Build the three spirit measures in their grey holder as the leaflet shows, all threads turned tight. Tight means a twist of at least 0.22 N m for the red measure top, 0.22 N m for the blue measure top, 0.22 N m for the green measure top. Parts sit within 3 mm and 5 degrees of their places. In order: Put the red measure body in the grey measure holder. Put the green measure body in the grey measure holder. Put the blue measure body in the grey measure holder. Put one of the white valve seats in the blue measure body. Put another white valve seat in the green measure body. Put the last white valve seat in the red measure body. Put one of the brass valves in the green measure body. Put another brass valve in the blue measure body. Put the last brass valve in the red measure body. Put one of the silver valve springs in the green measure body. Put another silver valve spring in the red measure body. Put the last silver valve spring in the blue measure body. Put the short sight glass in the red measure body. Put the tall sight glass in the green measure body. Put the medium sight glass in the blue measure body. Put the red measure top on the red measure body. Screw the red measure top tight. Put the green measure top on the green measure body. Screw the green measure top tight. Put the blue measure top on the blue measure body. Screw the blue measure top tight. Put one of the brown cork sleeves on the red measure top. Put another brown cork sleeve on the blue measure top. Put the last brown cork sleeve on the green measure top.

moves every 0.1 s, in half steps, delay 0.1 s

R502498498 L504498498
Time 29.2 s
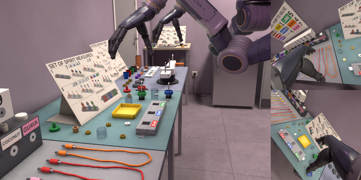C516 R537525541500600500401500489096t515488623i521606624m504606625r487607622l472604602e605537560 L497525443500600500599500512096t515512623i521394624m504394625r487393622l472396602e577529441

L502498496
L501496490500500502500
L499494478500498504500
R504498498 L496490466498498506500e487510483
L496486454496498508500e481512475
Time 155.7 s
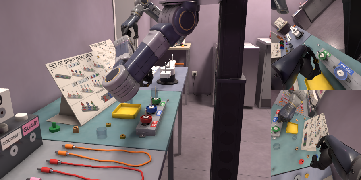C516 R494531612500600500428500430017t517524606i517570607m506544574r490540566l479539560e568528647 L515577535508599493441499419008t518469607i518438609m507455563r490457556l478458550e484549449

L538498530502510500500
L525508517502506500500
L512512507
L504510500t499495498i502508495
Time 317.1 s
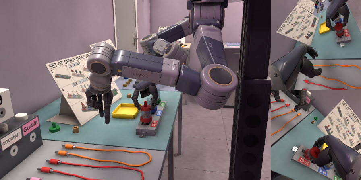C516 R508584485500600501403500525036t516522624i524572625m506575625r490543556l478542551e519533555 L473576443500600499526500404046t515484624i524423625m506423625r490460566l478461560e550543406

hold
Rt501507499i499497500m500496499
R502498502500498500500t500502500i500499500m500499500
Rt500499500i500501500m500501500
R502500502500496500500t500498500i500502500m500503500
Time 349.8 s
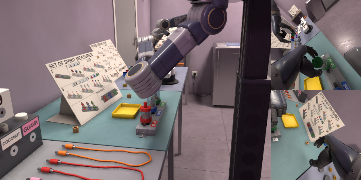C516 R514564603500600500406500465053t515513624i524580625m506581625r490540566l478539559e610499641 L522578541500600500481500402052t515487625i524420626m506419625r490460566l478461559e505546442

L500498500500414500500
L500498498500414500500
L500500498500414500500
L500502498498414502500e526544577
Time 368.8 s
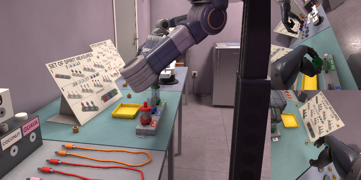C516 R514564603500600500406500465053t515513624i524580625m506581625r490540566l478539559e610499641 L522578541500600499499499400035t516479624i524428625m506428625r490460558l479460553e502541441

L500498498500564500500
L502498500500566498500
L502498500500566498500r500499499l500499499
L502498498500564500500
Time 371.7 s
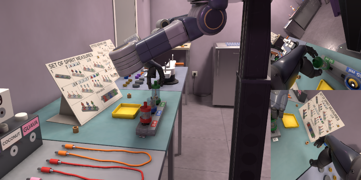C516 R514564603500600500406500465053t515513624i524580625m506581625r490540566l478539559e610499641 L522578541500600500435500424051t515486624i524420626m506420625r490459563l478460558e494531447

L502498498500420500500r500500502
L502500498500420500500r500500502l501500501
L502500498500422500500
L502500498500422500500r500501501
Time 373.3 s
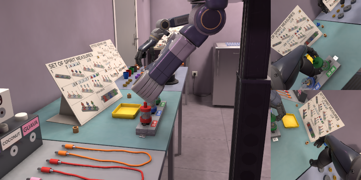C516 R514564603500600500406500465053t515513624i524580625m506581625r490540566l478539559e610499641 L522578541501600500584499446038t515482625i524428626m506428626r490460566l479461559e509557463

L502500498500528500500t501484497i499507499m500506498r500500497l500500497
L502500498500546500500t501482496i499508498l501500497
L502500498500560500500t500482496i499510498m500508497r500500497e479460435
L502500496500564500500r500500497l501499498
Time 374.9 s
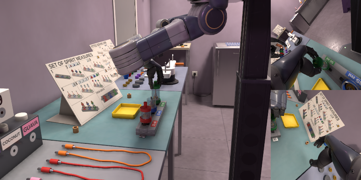C516 R514564603500600500406500465053t515513624i524580625m506581625r490540566l478539559e610499641 L522578541500600500431500427036t515480625i524428625m506429625r490457556l478458551e493529446

L502498498500564500500t500487497
L502500498500566500500m500505499
L502500498500566502500e487488565
L502498498500564502500
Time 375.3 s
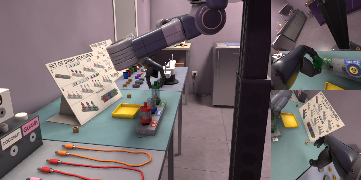C516 R514564603500600500406500465053t515513624i524580625m506581625r490540566l478539559e610499641 L522578541500600500405500469036t515480624i524428626m506428625r490457556l478458551e490528458

L502498498500562500500e491482563
L500500498500550500500
L500500496500536502500t500491499i500506499m500505499
L502498496500518502500t500497500i500502500m500502500
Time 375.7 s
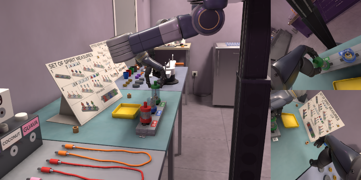C516 R514564603500600500406500465053t515513624i524580625m506581625r490540566l478539559e610499641 L522578541500600500401500514036t515479624i524428626m506428625r490457556l478458551e488524473

Lt500501500i500499500m500499500
L500500498500498500500t500502500i500497500m500497500
L500500498500494500500t500503500i500496500m500496500
L502500498500480500500t500504500i500496500m500496500
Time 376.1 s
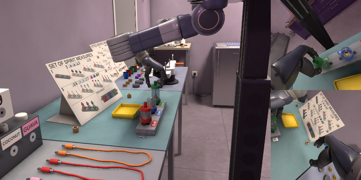C516 R514564603500600500406500465053t515513624i524580625m506581625r490540566l478539559e610499641 L522578541500600500401500515040t515482625i524426626m506426626r490457556l478458551e488524473

L502500498500464500500t500505500i500494500m500494500r500502504l501502502e500504466
L502498496500446500500l501502505
L502498496500430500500r500502507l500501504
L502500498502422500500r500500504l500501503e512514423
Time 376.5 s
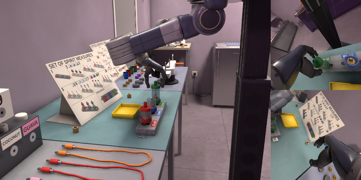C516 R514564603500600500406500465053t515513624i524580625m506581625r490540566l478539559e610499641 L522578541500600499402500482051t514486625i524420626m506420626r490459559l479460554e489525466

L500500498502420502500r500500504l500500502
L500498498500422500500
L502498498500422500500r500500502l500500502e517500441
L502500498500422500500r500500502
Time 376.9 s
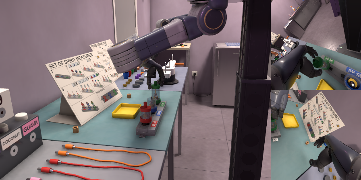C516 R514564603500600500406500465053t515513624i524580625m506581625r490540566l478539559e610499641 L522578541500600499430500429052t515487625i524420626m506420626r490459564l478461557e492528450

L502500498500422500500l500500502
L502500498500420500500r500501501
L502498496500420500500l501500501
L502498498500422500500
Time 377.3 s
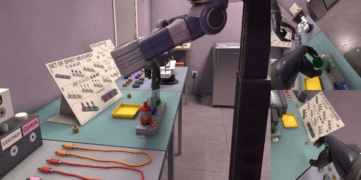C516 R514564603500600500406500465053t515513624i524580625m506581625r490540566l478539559e610499641 L522578541500600499491499400052t515487625i524420626m506420626r490460566l478461559e496530440

L500500498500420500500
L500500500500420502500
L500498500500420502500
L500500498500420502500
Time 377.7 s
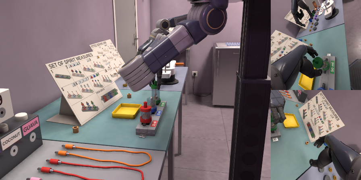C516 R514564603500600500406500465053t515513624i524580625m506581625r490540566l478539559e610499641 L522578541501600500542500409052t515487625i524420626m506420626r490460566l479461559e500541444

L500500496498422502500t500496500i500505500m501505500
L502500496498436500500t500490500e516538575
L502502496498456500500t500495500i500506500m500506500
L500502496498478502500t500495500i500506500m500506500
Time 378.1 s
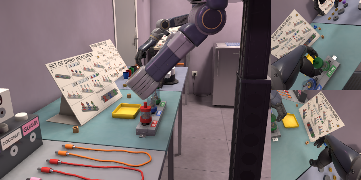C516 R514564603500600500406500465053t515513624i524580625m506581625r490540566l478539559e610499641 L522578541501600501584500445041t514481625i524424626m507424626r490460566l479461559e506554462

Lt501500500i499502500m500501500
L502502498498502500500t501493499i499503499m500503499r500500499
Lt501486497i499505498m500504498r500500497l500500497
L502500498t501482496i499508498m500507497
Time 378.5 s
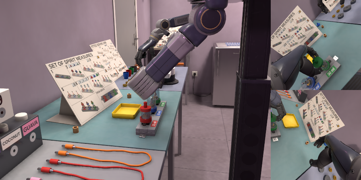C516 R514564603500600500406500465053t515513624i524580625m506581625r490540566l478539559e610499641 L522578541500600500585500447038t515480624i524427625m506427625r490460565l479461559e506555463

Lr500500497
Lt501483497i499510499m500509498r500500497l501499498
Ll501499498
L502498496500502500500r500500497l501499498
L502500496500514500500t501483496i499509498m499508498r500500497l500500498
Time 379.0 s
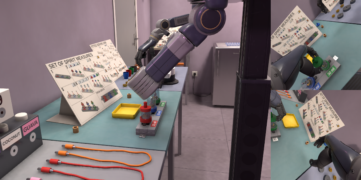C516 R514564603500600500406500465053t515513624i524580625m506581625r490540566l478539559e610499641 L522578541500600500585500447037t515479624i524427626m507427625r491460561l479460555e506555464

L502500498500528500500
L502500498500546500500t501485496i499507498m500506498r499499497l500500498
L500500498500560500500t501485497e481458433
L500498498502564500500t501484497l500499498
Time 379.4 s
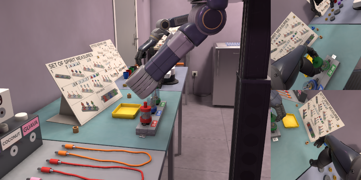C516 R514564603500600500406500465053t515513624i524580625m506581625r490540566l478539559e610499641 L522578541500600499571500430036t515479624i524427625m506428625r491460558l479460553e504552457

L502498498502564500500t501483496i499508499m500507498r500499499
L504500498500564500500r500498499l500499499
L502500500500566498500t500483496e474436461
L502500500500566498500i499509498
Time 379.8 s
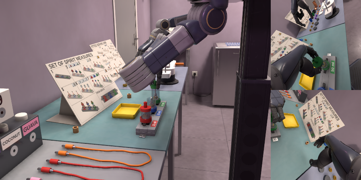C516 R514564603500600500406500465053t515513624i524580625m506581625r490540566l478539559e610499641 L522578541499600499530500405036t515479624i524427625m506427625r490458556l478459551e500541444

L500500498500564500500
L500500498502564500500
L502498498502564498500
L502498498500564498500
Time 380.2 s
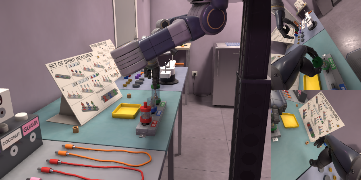C516 R514564603500600500406500465053t515513624i524580625m506581625r490540566l478539559e610499641 L522578541499600500481499402036t515479624i524427625m506428625r490458556l478458551e495527441

L502498500500566500500
L502498500500566500500
L502498498500566500500
L502498498500566500500
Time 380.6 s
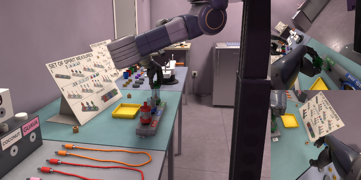C516 R514564603500600500406500465053t515513624i524580625m506581625r490540566l478539559e610499641 L522578541500600500431500427036t515479624i524427625m506427625r490458556l478458551e491525449

L502498498500564500500e487496555
L502500498500564500500
L502500498500564500500
L504500496500564500500e491488565
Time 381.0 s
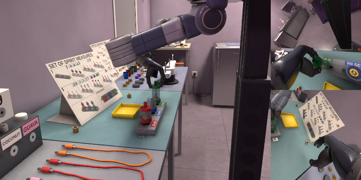C516 R514564603500600500406500465053t515513624i524580625m506581625r490540566l478539559e610498641 L522578541500600500407500463036t515479624i524427625m506427625r490458556l478458551e489525459

L502498496500562502500t499483496
L502498498500552502500
L502498498500536500500t499487498i500506499m500505499
L502498496500518500500t500496500i500502500m500502500
